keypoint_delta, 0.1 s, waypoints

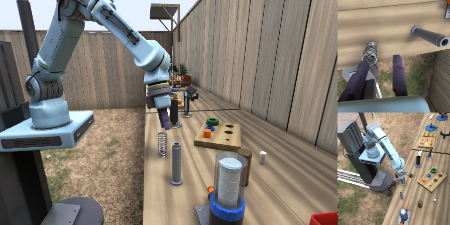R -8 180 487, 20 96 -19, 23 -23 -95, 44. Camera 304, 0 28 96, 100 1 0

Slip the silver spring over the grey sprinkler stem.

R464507502562480530535495515
